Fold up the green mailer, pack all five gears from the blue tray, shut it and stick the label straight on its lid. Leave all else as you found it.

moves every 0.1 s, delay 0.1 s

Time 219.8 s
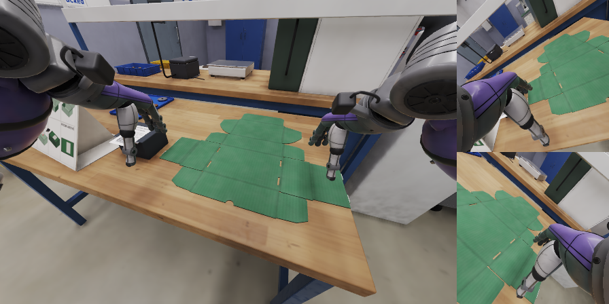C539 R555554314500600500514500599096t515488623i521606624m504606625r487607622e608544257 L458544314499600500485500401096t515512623i521394624m504394625r487393622e398544279 E508539

hold
R500498500 L500498500
R500492500e502488497 L500492500e500493499
R500485500e503478495 L500485499e500486497
R500479499501500500500e502472494 L500479499e500480496
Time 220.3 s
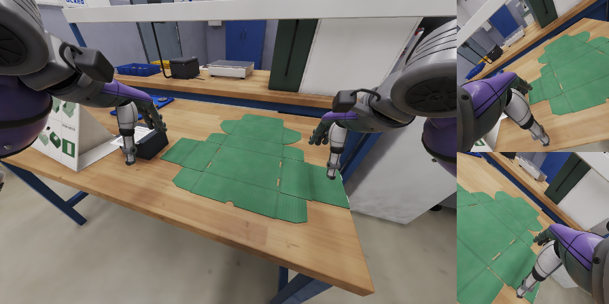C539 R555554315500600500514500599096t515488623i521606624m504606625r487607622e608544258 L458544315499600500485500401096t515512623i521394624m504394625r487393622e398545280 E508539

R500475499e501470495 L500475500e501477498
R500471500e500469497 L500471500501500500500e503475500
R500472500e500471498 L500472500e503476500
R500476500e500474498 L500476500e502478499
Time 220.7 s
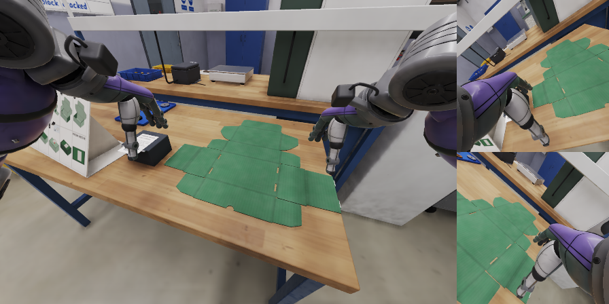C539 R555552317500600501514499599096t515488623i521606624m504606625r487607622e609540258 L458542317500600501485501401096t515512623i521394624m504394625r487393622e399543281 E508539

R500479500e500477497 L500480500e501480499
R500480500e500479497 L500481500e501481498
R500479500e499477497 L500479500e501480499
R500481500e500478497 L500480500e501481498
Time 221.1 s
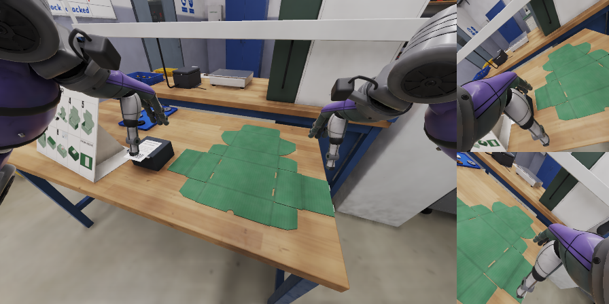C539 R555551319500600501514499599096t515488623i521606624m504606625r487607622e609538259 L458541318500600501485501401096t515512623i521394624m504394625r487393622e400543282 E508539

R500480500e500478497 L500480500e501481498
R500479500e499477497 L500479500e501480498
R500478501e499475497 L500479500e501479498
R500481500e500477496 L500481501e501480497
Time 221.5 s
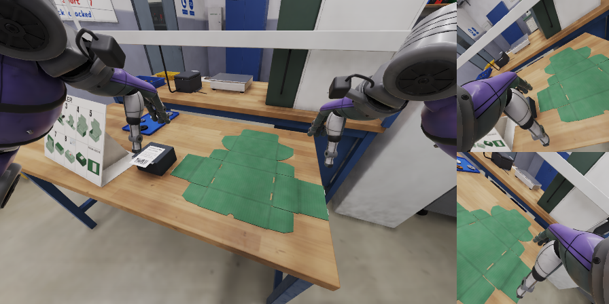C539 R556551321500600501514499599096t515488623i521606624m504606625r487607622e609538260 L459541321499600501485501401096t515512623i521394624m504394625r487393622e401545284 E508539

R500486500e501479495 L500486501499500500500e499483495
Re501486496 L500492500e499489496
R500499501499500500500 L500498500
hold
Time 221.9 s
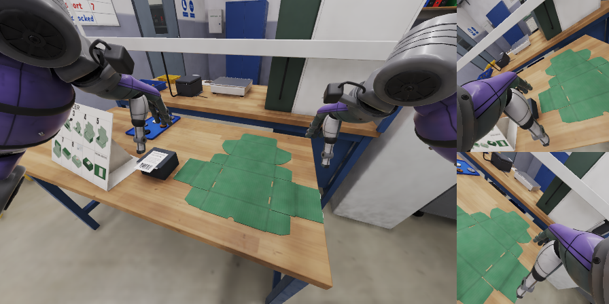C539 R556554323500600500514500599096t515488623i521606624m504606625r487607622e609537260 L459544322499600500485500401096t515512623i521394624m504394625r487393622e401545284 E508539

hold
L500499500
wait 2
R499501499500500501500
R496503497498501504500
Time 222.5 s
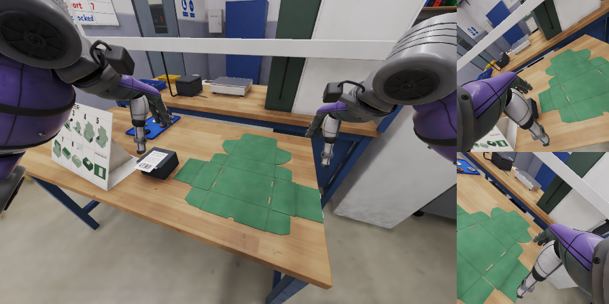C539 R556554323500600500514500599096t515488623i521606624m504606625r487607622e609537260 L459544322500600500485500401096t515512623i521394624m504394625r487393622e401545284 E508539

R493505495496501507500
R490507494495501509500e502502497
R486509492493502512500e503502496
R483510489491503516500e502503496
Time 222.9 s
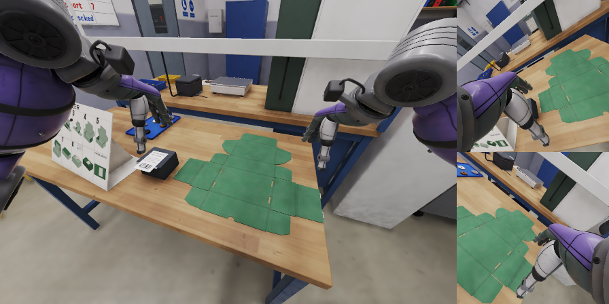C539 R552557320489599494515508599096t515488623i521606624m504606625r487607622e610539259 L459544322500600500485500401096t515512623i521394624m504394625r487393622e401545284 E508539

R480510486489504518500e503506495
R477508483487505521500e504506494
R475506481484506523500e503507494
R474503479481508526500e503507493
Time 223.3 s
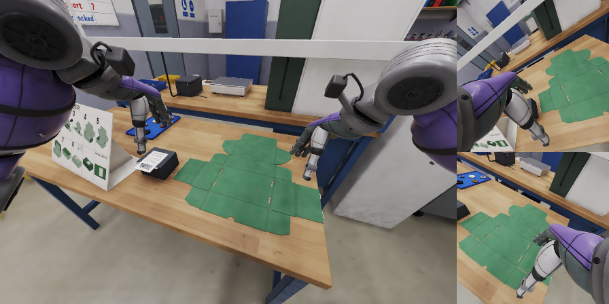C539 R542560313461590479516529594096t515488623i521606624m504606625r487607622e611541257 L459544322500600500485500401096t515512623i521394624m504394625r487393622e401545284 E508539

R473499478478510527500e504507492
R472495478475512528500e504508492
R472488478471514530500e504508491
R475482480468515531500e504509490
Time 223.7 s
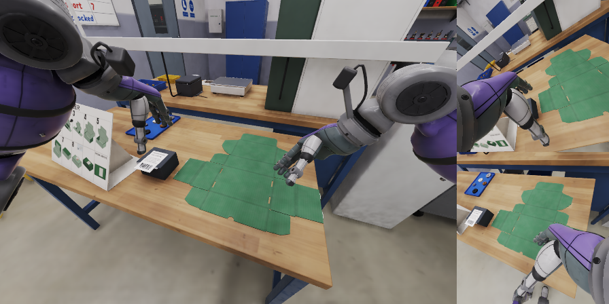C539 R527557302422550462509569572096t515488623i521606624m504606625r487607622e612545253 L459544322500600500485500401096t515512623i521394624m504394625r487393622e401545284 E508539

R479476483464516531500e505509489
R484471487459516531500e504507490
R488466492455517531500e504508489
R494463500452517530500e504509488
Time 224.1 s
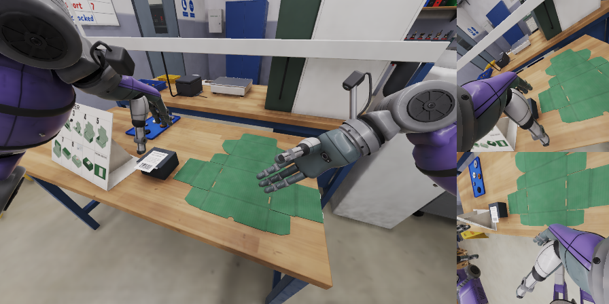C539 R519545297405498468488594531096t515488623i521606624m504606625r487607622e614548249 L459544322500600500485500401096t515512623i521394624m504394625r487393622e401545284 E508539

R501461507449516531500e504508487
R508461515449515531500e505506486
R515462523450514531500e505504487
R521463530450515531500e506501486
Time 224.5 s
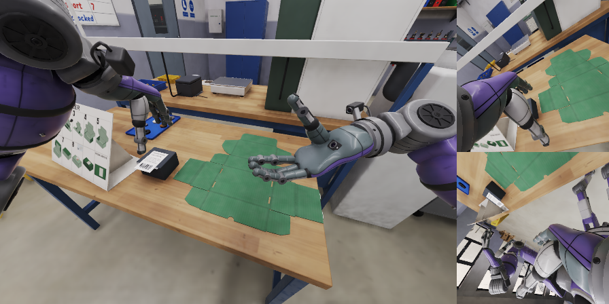C539 R521526303416448513446579470096t515488623i521606624m504606625r487607622e616550243 L459544322500600500485500401096t515512623i521394624m504394625r487393622e401545284 E508539

R527468536452516531500e507498485
R532476540453517530500e507496485
R536488541453516529500e507495485
R539501539453516528500e507494484
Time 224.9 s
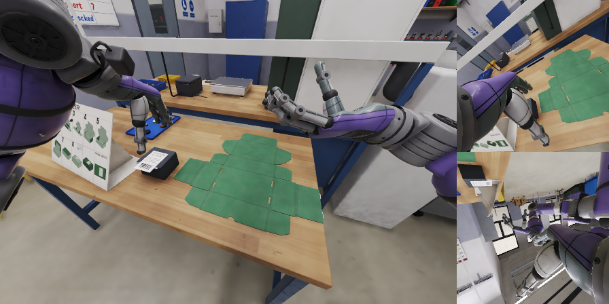C539 R536514323455451575412508453096t515488623i521606624m504606625r487607622e619548237 L459544322500600500485500401096t515512623i521394624m504394625r487393622e401545284 E508539

R539514536451516527500e506494485
R537525530451514526500e506494485
R534535522452513525500e505494486
R531542513453513522500
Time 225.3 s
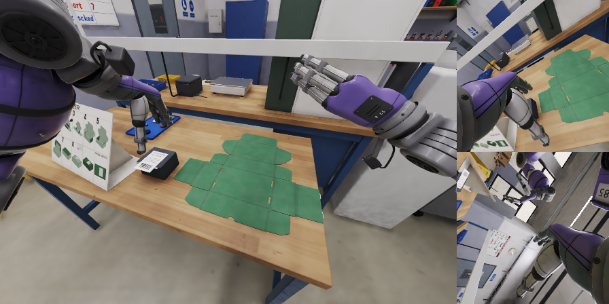C539 R551523336481497598413455482096t515488623i521606624m504606625r487607622e622545231 L459544322500600500485500401096t515512623i521394624m504394625r487393622e401545284 E508539

R529547505454513519500
R528549497457513516500e504492486
R527547488460512512500e504492485
R526545481462511509500e504492484
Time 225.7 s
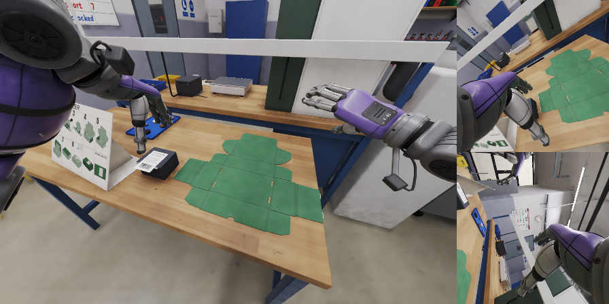C539 R564546336492555583430438535096t515488623i521606624m504606625r487607622e624542225 L459544322500600500485500401096t515512623i521394624m504394625r487393622e401545284 E508539

R523539476466510506500
R521534473469509503500
R518528471472507502500
R515523471475505502500
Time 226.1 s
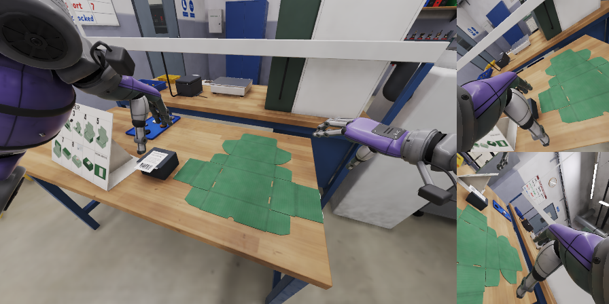C539 R574564323496589545442461572096t515488623i521606624m504606625r487607622e625538219 L459544322500600500485500401096t515512623i521394624m504394625r487393622e401545284 E508539

R513518472478504501500
R511514473481503500500
R508510477485502500500
R506507481488501501500
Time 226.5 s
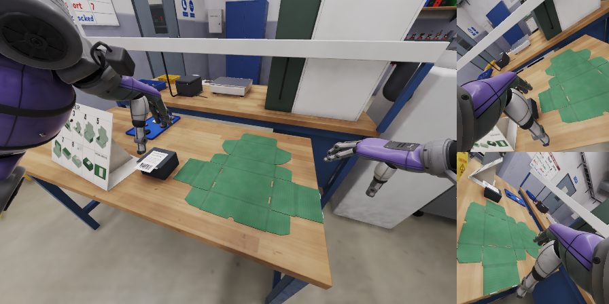C539 R579571311496598521446481582096t515488623i521606624m504606625r487607622e625535215 L459544322500600500485500401096t515512623i521394624m504394625r487393622e401545284 E508539

R505505485490501501500
R503503489493501500500
R501501494496500500500
hold
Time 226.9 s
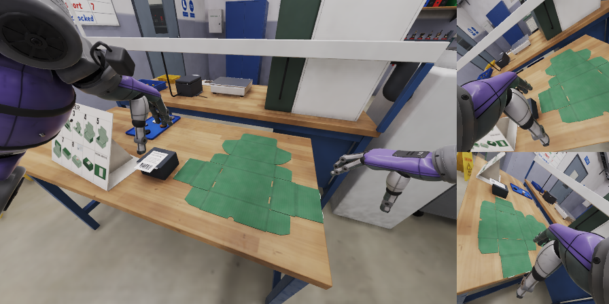C539 R580573305495600508447491585096t515488623i521606624m504606625r487607622e626534214 L459544322500600500485500401096t515512623i521394624m504394625r487393622e401545284 E508539

hold
L499502500500501500500m500501500r500501500
L495511500501508500500t500494501i500506501m500506500r500506500e485504485
L491521501502515499500t500489501i500511501m500512500r500512500e474508471
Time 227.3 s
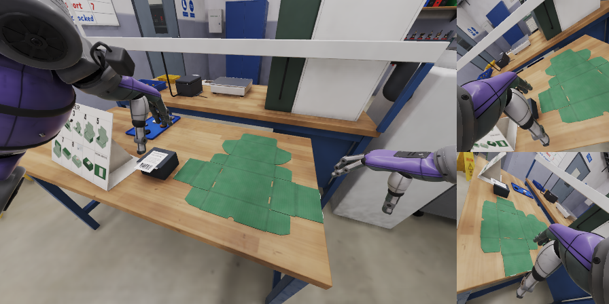C539 R580572305495600507447491585096t515488623i521606624m504606625r487607622e625534214 L458546322499600501481500402096t515510624i521396625m504396625r488395622e398546281 E508539

L488525501502518498500t500488501i500512501m500512500r500512500
R500500500 L487527502502519498500t500487500i500512500m500512500r500512500
L487527502502519499500t500488500i500511500m500512500r500512500
L487528502503519499500t500488500i500510500m500512500r500512500
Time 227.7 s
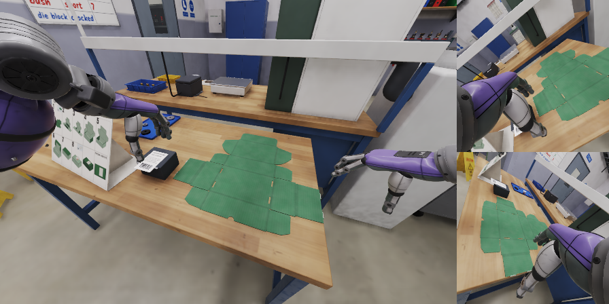C539 R580572305495600508447491584096t515488623i521606624m504606625r487607622e626534214 L453557323502600503455503411066t515494624i521413626m504412625r488412622e387549266 E508539

L488526501503518498500t500497500i500501500m500501500r500506500
L488527501502518498500t500487499i500506500m500503500r500504500
L488527502502518499500t500497500i500504500m500504500r500503500
L489525502502517499500t500498500i500505500
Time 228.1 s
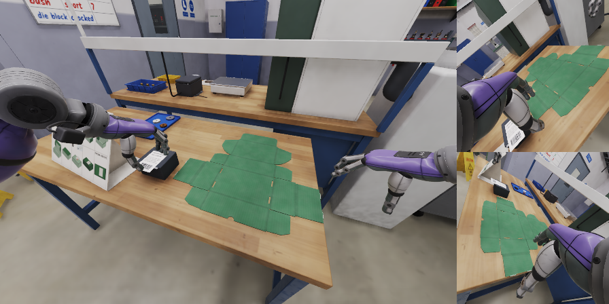C539 R580572305495600508447491584096t515488623i521606624m504606625r487607622e626534214 L449567324505600505435507424050t515484624i521419626m504417625r488419622e381548254 E508539

L493515501501511499500t500494499i500505499
L497505501t500501500i500501500
hold
hold
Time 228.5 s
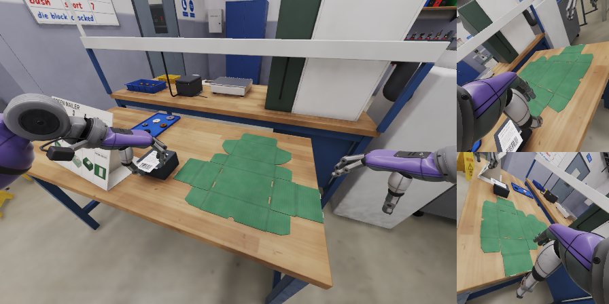C539 R580572305495600508447491585096t515488623i521606624m504606625r487607622e626534214 L446572324507600506426509434046t515483624i521422626m504421625r488421622e380548251 E508539

hold
B502496504
B505489510
B508481517
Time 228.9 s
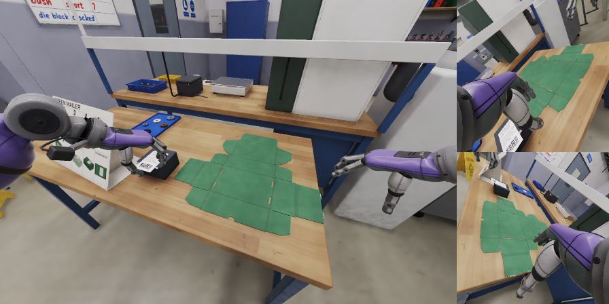C539 R580572305496600508447491585096t515488623i521606624m504606625r487607622e626534214 L447572324507600506426509434048t515485624i521422626m504421625r488421622e381548252 E508539

B511474522
B514470526
B514468527
B514468527
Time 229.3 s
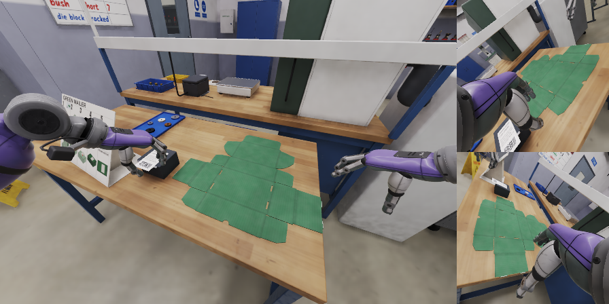C539 R580572305495600507447491585096t515488623i521606624m504606625r487607622e625534214 L446572324507600506426509434048t515485624i521422626m504421625r488421622e380548251 E508539

B513471526
B512475523
L499501500 B509481517
B505489509
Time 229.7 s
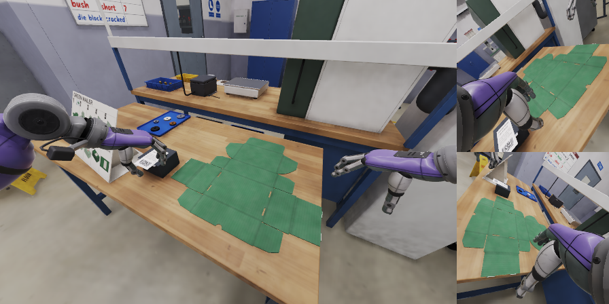C539 R580573305495600507447491585096t515488623i521606624m504606625r487607622e625534214 L446572324507600506426509434048t515485624i521422626m504421625r488421622e379548251 E508539

hold
hold
hold
hold
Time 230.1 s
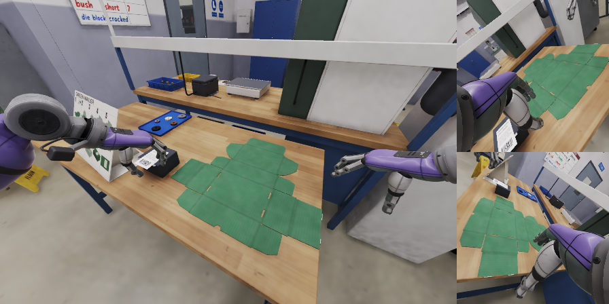C539 R580572305495600508447491584096t515488623i521606624m504606625r487607622e626534214 L447572324507600506426509434048t515485624i521422626m504421625r488421622e380548251 E508539

hold
hold
hold
hold
E491512
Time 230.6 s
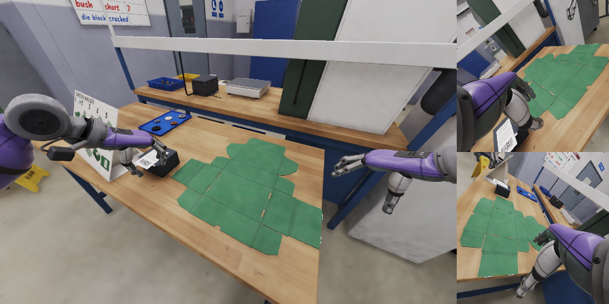C539 R580572305495600508447491584096t515488623i521606624m504606625r487607622e626534214 L446572324507600506426509434048t515485624i521422626m504421625r488421622e380548251 E508539

E477532
E466548
E468545
hold
